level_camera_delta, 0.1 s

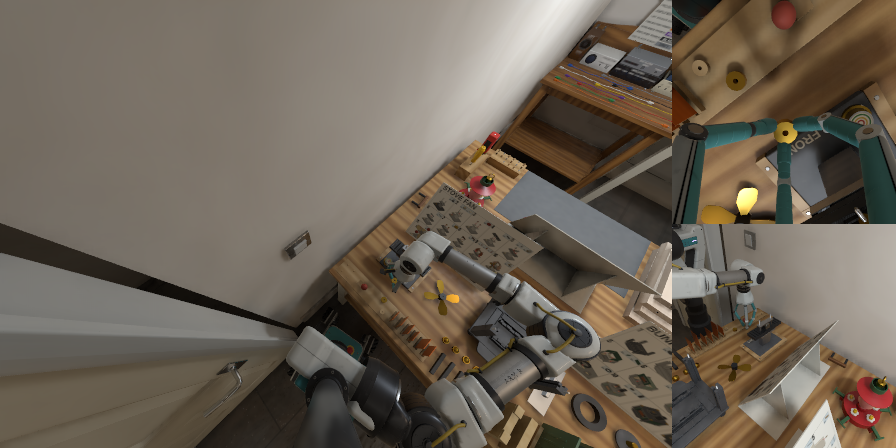R 243 947 229, 0 100 0, 41 0 91, 19, tips 0 -15 199, 14 9 199, -13 8 199. Base. Camera 1025, 0 88 47, 100 0 0

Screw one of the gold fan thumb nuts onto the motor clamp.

R519435514500481500485t500514495i479487491m518490493 B500500500
